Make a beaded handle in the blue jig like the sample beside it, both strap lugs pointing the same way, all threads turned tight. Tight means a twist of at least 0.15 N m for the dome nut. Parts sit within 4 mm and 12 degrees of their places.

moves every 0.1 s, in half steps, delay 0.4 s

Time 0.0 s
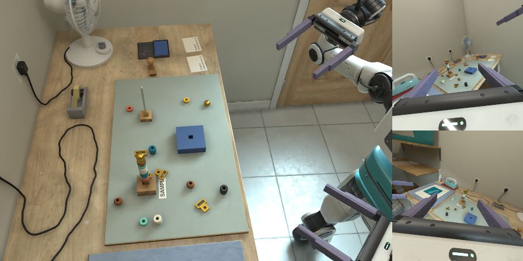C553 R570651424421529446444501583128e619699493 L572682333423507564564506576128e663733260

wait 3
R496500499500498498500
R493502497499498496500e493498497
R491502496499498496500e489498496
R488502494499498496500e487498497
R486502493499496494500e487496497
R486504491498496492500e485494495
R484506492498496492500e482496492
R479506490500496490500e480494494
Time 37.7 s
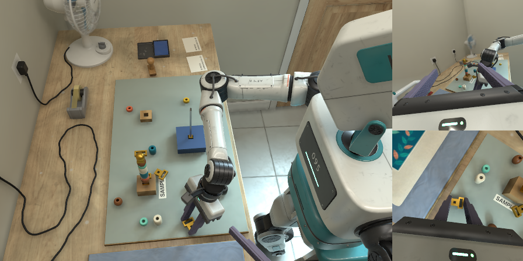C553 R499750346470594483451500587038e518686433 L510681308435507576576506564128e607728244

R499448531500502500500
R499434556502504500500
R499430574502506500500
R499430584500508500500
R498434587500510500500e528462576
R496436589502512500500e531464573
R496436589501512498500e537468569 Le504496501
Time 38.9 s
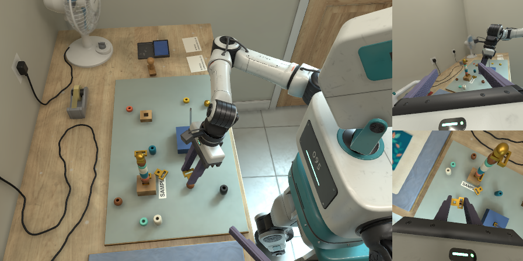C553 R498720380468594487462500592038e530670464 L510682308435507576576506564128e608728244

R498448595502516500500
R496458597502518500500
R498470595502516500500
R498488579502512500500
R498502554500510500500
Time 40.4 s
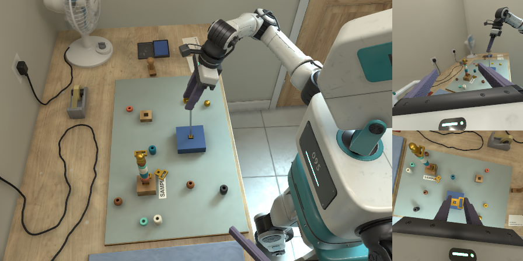C553 R497699428466594495487500599038e557668488 L510681308435507576576506564128e607728244

R501508498500502500500
R502510500
R500508500
R500508500
R500510500
R500510500
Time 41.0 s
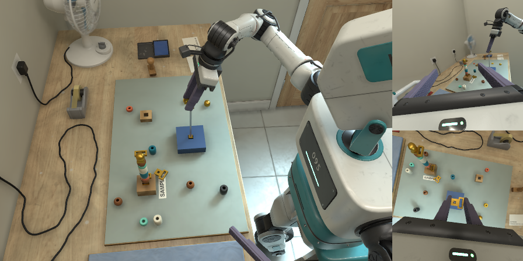C553 R497700427466594496488500599038e557669488 L510681308435507576576506564128e607728244

R500510500
R500510500
R500510500
R500508500
R500508500
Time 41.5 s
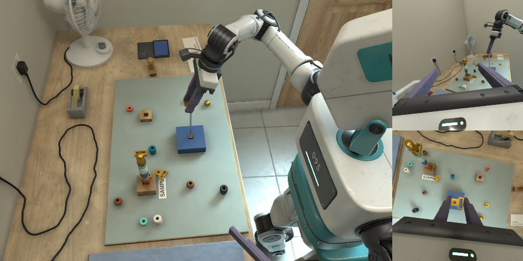C553 R497703428466594496488500599038e558669488 L510681308435507576576506564128e607728244

hold
hold
hold
R500528500
R500560500e519510510
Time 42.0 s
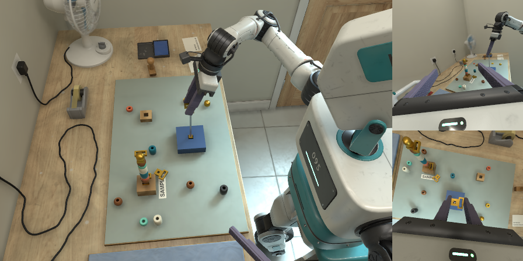C553 R497706428466594496488500599038e558670489 L510681308435507576576506564128e607728244

R500578502e521514511
R500584500e519516510
R502588500
R500584500
R500572500
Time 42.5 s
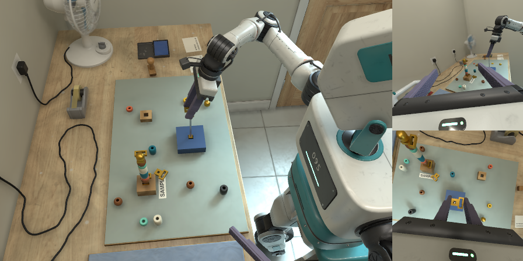C553 R497714428466594496488500599038e561672490 L510681308435507576576506564128e608728244

R500556500
R500536500
R500520500500500500521
hold
hold
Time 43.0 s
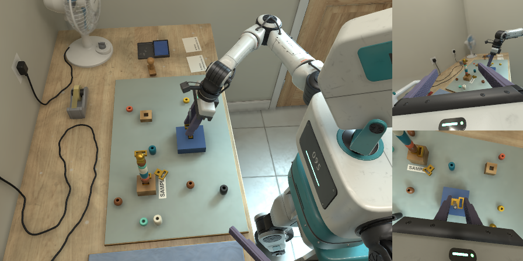C553 R497737428466594496488500599038e564677491 L510681308435507576576506564128e608728244

hold
R500500500
hold
hold
R515480501
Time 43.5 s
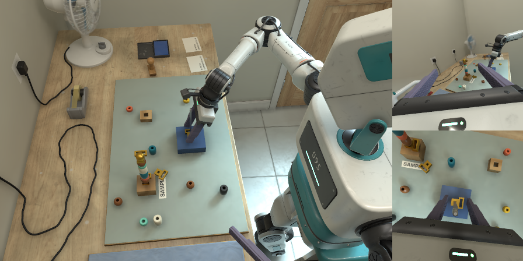C553 R497740428466594496488500599059e564677491 L510681308435507576576506564128e608728244

R531460501500498500500
R545448491500496500500
R549448474500496500500
R541468447500496500500
R527492424500494500487
R508510410500494498500e409504455
R494520403500494498500
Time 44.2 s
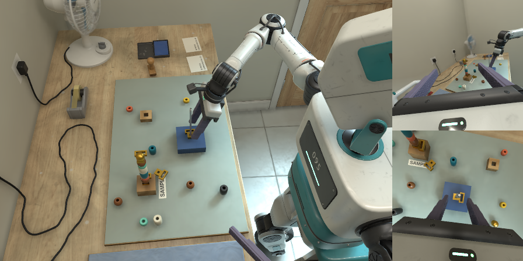C553 R504731426466594495486500599059e567675493 L510681308435507576576506564128e608728244

R482522404500492500500
R474524405500492500500
R467522411500494500500
R468522417500496500500e438512428
R473518438498496500500e461508446
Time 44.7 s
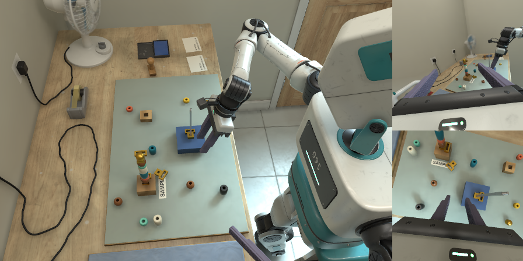C553 R508732404466594494481500598046e543677479 L510681308435507576576506564128e608728244

R481512461e478504468
R489510480
R496508491
R497504497
hold
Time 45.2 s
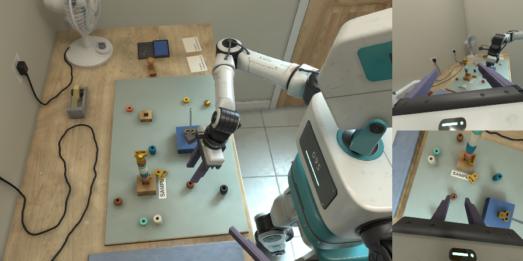C553 R500737383467594492476499597046e528680462 L510681308435507576576506564128e607728244

hold
R500518500
R500538500
R500544502
R500538502
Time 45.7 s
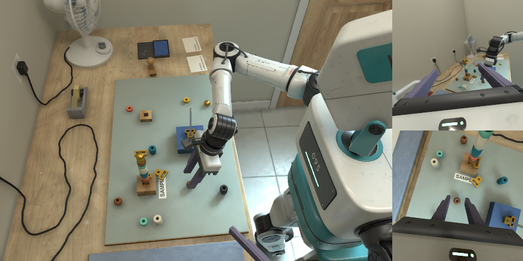C553 R499739381467594492476500597046e528681461 L510681308435507576576506564128e607728243

R500526500
R500516500
hold
hold
hold
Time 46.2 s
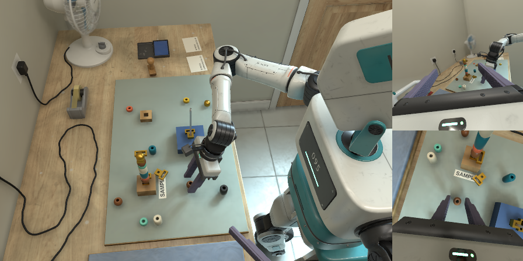C553 R499748381467594492476500597046e529686461 L510681308435507576576506564128e607728243

hold
R500500500500500500460
R500500500500500500460
R500500500500500500460
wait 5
R500500500500500500469
hold
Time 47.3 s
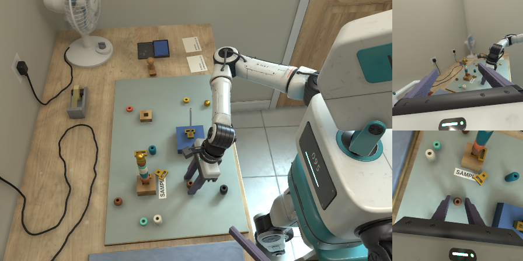C553 R499749381467594492476500597046e529686461 L510681308435507576576506564128e607728243

R500496502
R500472508
R500446518500502500500
R500426537502504500500
R500416553502508500500
R500414562500510500500e530452542
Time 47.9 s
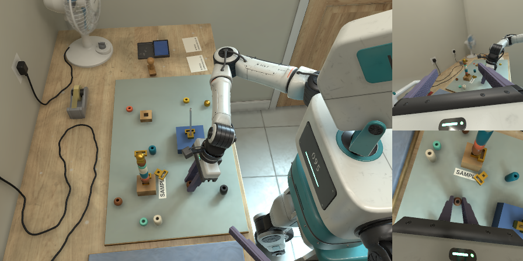C553 R499747381467594492476500597025e529685462 L510681308435507576576506564128e607728243

R501416564500512500500
R501416564500514498500
R498416562501516498500
R497418564502514500500
R497420566502514500500
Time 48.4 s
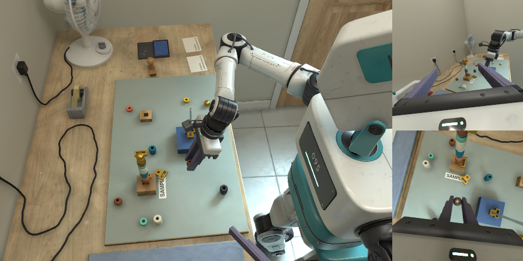C553 R499727394466594494482500598025e536674472 L510681308435507576576506564128e607728243

R496430573500512500500
R496444573500508500500
R496470563
R497494548502502500500e532500523
R499504529e522500515
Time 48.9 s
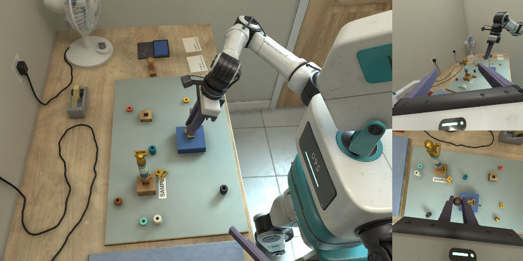C553 R498702414466594499497500600025e546667480 L510681308435507576576506564128e607728243

R499506515e512500507
R499506506
hold
hold
hold
